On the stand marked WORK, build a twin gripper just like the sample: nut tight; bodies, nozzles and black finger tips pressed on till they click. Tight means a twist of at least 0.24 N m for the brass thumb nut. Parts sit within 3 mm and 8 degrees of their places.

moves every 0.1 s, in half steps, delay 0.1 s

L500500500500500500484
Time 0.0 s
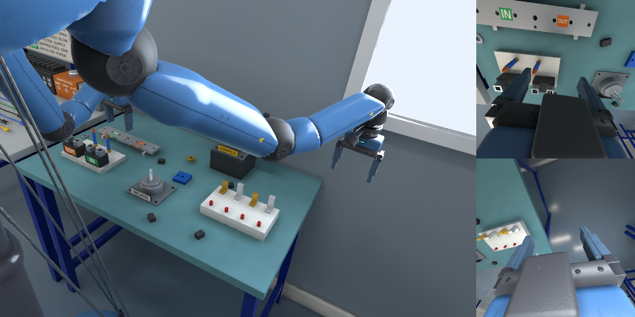C533 R591632442500600500584500446094e522588404 L395659534500600500584500446094e374622460

L507502496500498500500
L518504490502494499500
L535512481503494498500
L555524470504494495500
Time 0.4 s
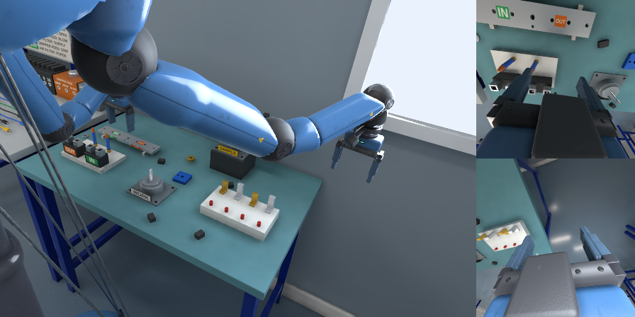C533 R591632442500600500584500446094e522588404 L398660533500600501586500448084e374622459

L556526469504494495500
L543520478
L541520479503498498500
L553524474505498497500
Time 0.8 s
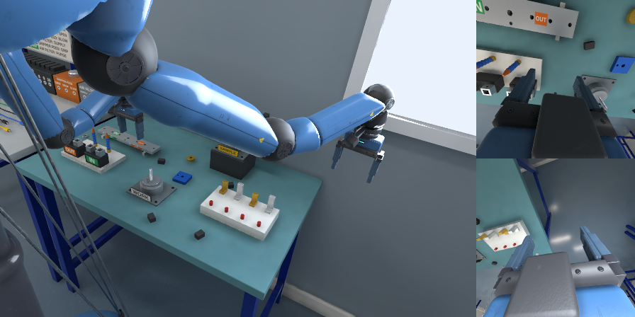C533 R591632442500600500584500446094e522588404 L409665527503600503587499451078e376624454

L572532464502496496500
L592538455501496497500
L599538453500496500500
L595534458498494501500
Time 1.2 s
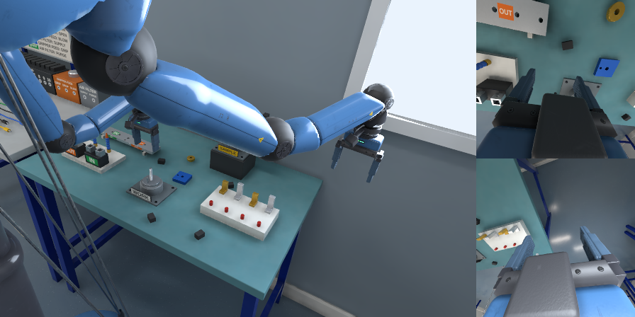C533 R591632442500600500584500446094e522588404 L426673518504600505589499454078e379625450

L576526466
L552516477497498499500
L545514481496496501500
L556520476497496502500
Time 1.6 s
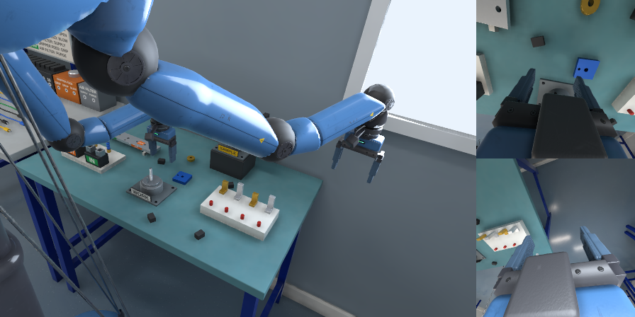C533 R591632442500600500584500446094e522588404 L442679512502600504590499456078e386623450

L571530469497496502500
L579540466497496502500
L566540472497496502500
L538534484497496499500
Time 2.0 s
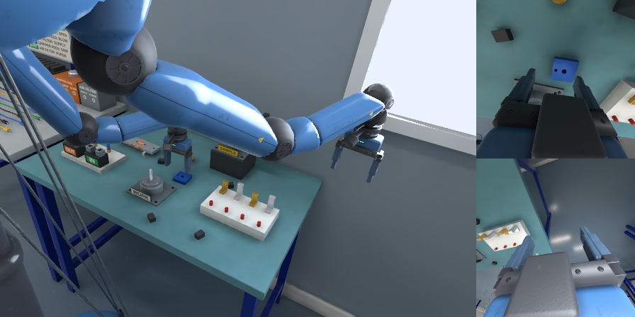C533 R591632442500600500584500446094e522588404 L457686505500600501591501459078e395619453

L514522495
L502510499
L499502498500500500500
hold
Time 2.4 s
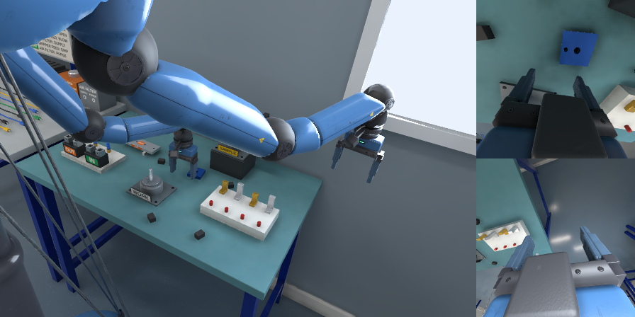C533 R591632442500600500584500446094e522588404 L461691504500600500592500461078e400617454

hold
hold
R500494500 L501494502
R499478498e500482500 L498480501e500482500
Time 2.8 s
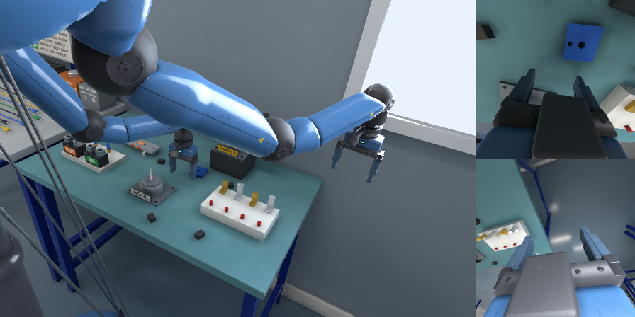C533 R591632442500600500584500446094e522588404 L461690504500600500592500461078e400617454

R497462499e500464500 L498462501e499464498
R497454499e500456500 L497454499e499458498
R499456498e500458500 L499456498e499460498
R500464500e500462500 L499466498e500460500
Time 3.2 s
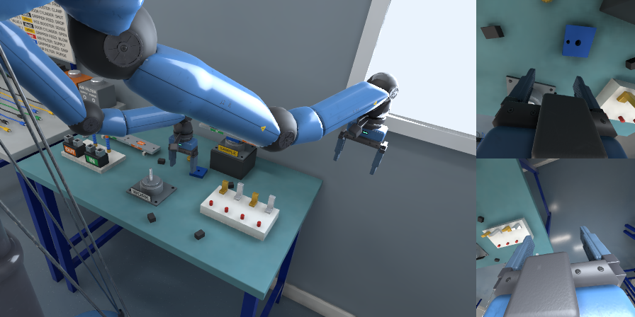C533 R591623442500600500584500446094e522581404 L460682504500600500592500461078e399611454

R500482500e499476498 L500482500e501472502
hold
hold
hold
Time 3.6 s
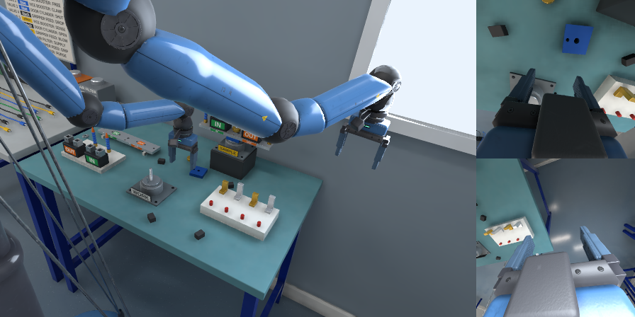C533 R591620442500600500584500446094e522576404 L460679504500600500592500461078e400605454

hold
hold
B502500501
B507500504
B514500507
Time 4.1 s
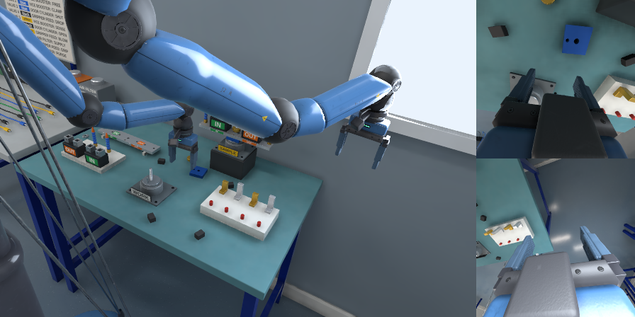C533 R591620442500600500584500446094e522576404 L460679504500600500592500461078e400605455

B520500509
B524500511
B526500513
B528500514
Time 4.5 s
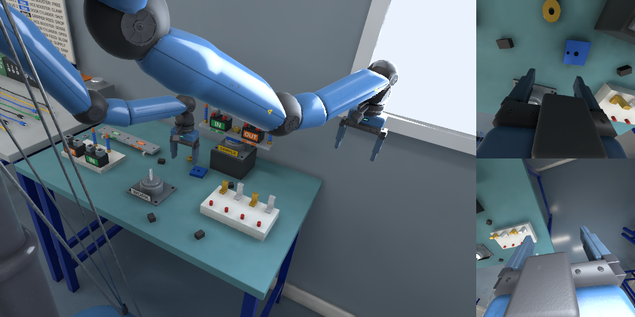C533 R593620454500600500586500448094e526576414 L461679512500600500593500463078e402605461

B527500513
B524500511
B519500510
B515500508
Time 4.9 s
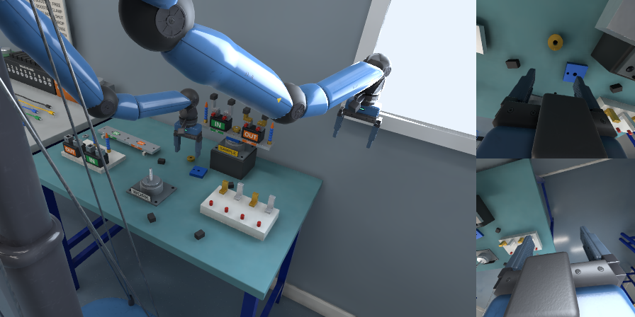C533 R597620472500600500588500452094e530576429 L463679525500600500594500467078e405605471

B509500504
hold
hold
hold
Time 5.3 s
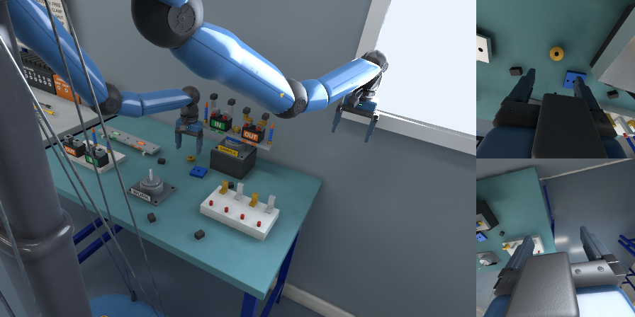C533 R598620479500600500588500453094e532576435 L463679530500600500595500469078e406605475

hold
hold
hold
hold
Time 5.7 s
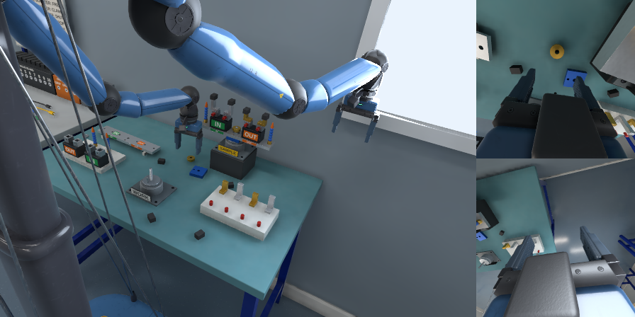C533 R597620478500600500588500453094e532576435 L462679529500600500595500469078e406605475

hold
hold
hold
L501488494
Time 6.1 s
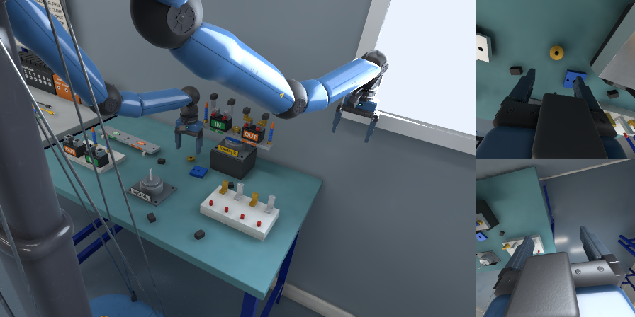C533 R598620478500600500588500453094e532576435 L463679530500600500595500469078e406605475

L504482492
L509492484
L515504476
L521516467500498500500
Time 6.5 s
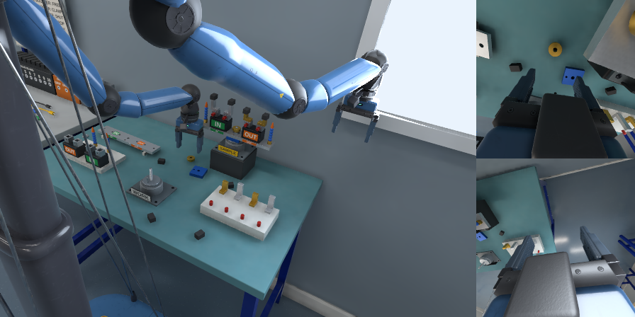C533 R598620478500600500588500453094e532576435 L464677528500600500595500469078e406606474

L522524461
L520524462
L519522468
L519528471
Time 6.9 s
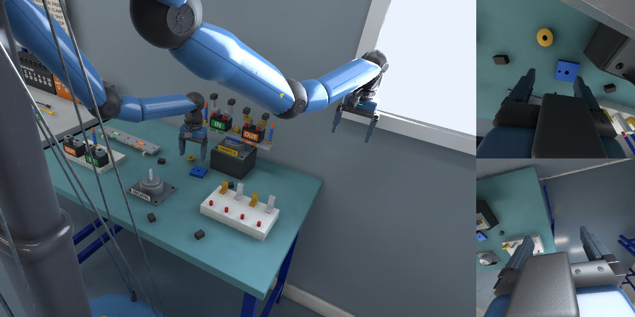C533 R598620478500600500588500453094e532576435 L468681520500600500595500469078e407606471

L518532473
L511530481
L505526489
L502516496
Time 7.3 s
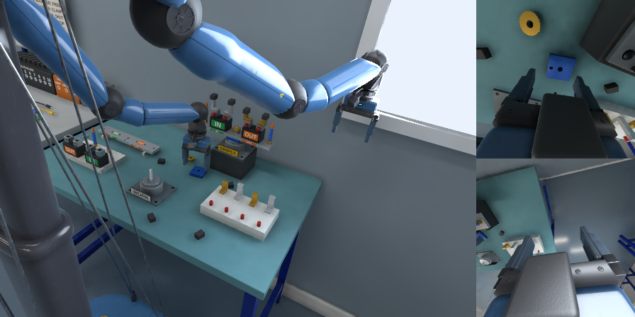C533 R598620478500600500588500453094e532576435 L472688514500600500595500469078e410606470

L500506500
hold
L500500500
hold
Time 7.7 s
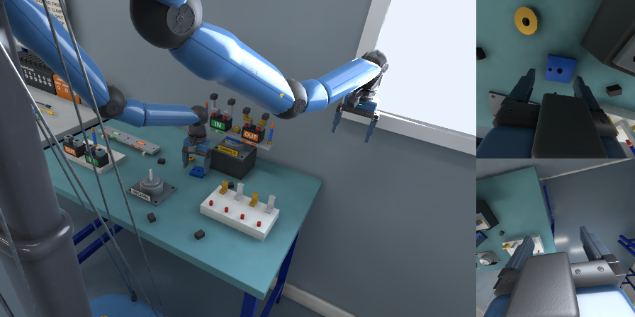C533 R598620478500600500588500453094e532576435 L472690514500600500595500469078e411605470

L500500500500498500500
hold
hold
L507508507
L513516513501500497500
